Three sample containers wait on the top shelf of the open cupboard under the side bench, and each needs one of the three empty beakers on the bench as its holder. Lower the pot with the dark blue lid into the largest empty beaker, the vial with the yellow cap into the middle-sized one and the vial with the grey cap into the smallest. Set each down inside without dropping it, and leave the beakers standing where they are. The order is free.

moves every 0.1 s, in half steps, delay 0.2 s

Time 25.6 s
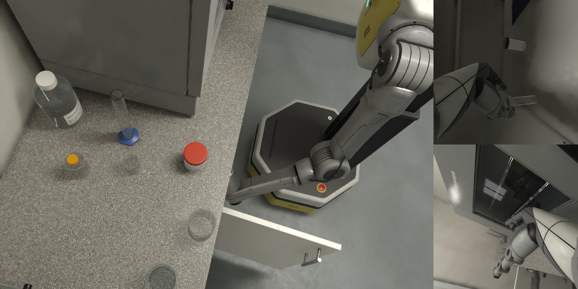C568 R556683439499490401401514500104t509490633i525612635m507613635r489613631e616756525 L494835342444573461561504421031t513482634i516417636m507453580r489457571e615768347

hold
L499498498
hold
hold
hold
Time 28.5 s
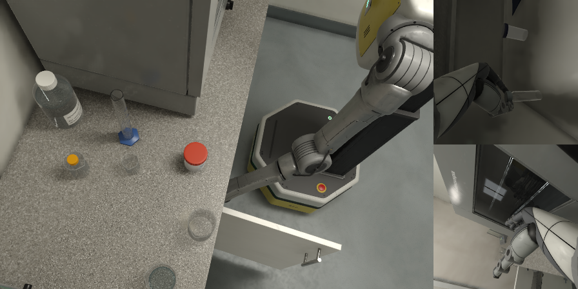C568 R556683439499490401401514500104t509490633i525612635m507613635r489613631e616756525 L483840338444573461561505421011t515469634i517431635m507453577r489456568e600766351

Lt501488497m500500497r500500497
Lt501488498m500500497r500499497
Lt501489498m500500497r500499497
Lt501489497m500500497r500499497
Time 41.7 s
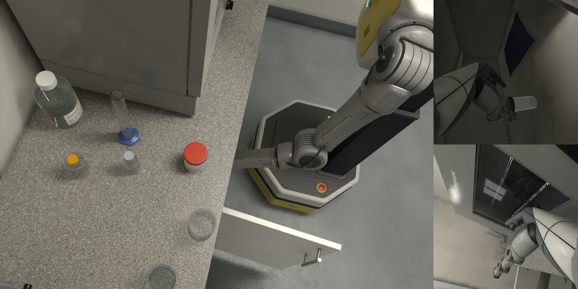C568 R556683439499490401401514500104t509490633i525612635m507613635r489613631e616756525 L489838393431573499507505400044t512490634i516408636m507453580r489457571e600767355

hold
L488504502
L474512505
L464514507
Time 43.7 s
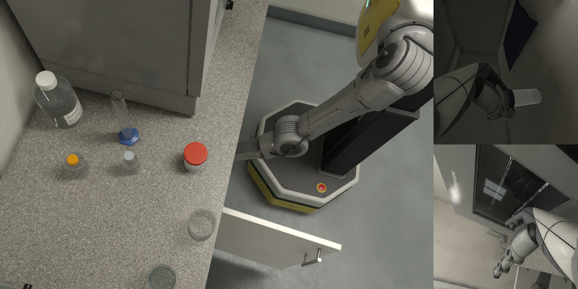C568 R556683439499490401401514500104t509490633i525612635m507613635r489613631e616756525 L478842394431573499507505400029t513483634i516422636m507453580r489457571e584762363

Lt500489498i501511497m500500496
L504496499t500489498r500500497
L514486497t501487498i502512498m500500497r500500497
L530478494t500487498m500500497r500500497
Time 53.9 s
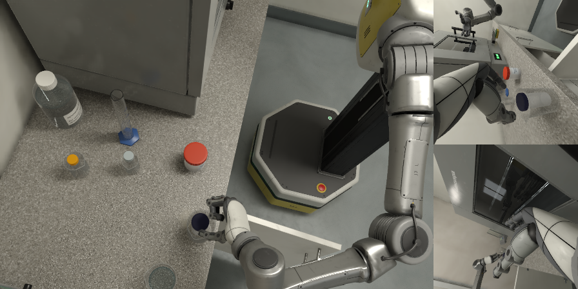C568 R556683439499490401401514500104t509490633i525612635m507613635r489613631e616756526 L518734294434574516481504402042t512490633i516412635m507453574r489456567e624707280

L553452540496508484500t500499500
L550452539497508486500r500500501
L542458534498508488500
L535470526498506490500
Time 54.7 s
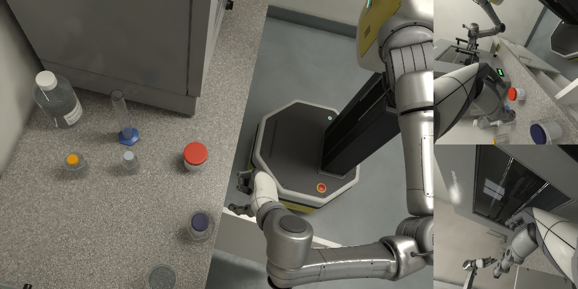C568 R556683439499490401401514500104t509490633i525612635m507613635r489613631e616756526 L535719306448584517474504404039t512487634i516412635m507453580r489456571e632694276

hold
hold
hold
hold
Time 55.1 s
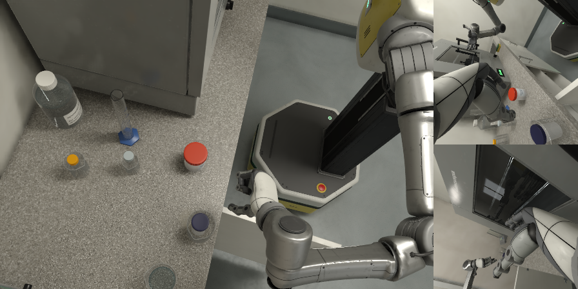C568 R556683439499490401401514500104t509490633i525612635m507613635r489613631e616756526 L534719306448584518474504404039t512487634i516412635m507453580r489456571e632694276

hold
hold
hold
hold
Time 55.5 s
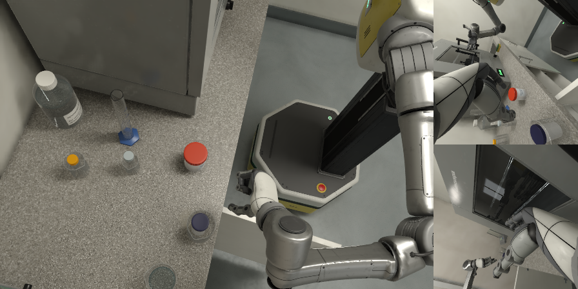C568 R556683439499490401401514500104t509490633i525612635m507613635r489613631e616756526 L534719306448584518474504404039t512487634i516412635m507453580r489456571e632694276

done
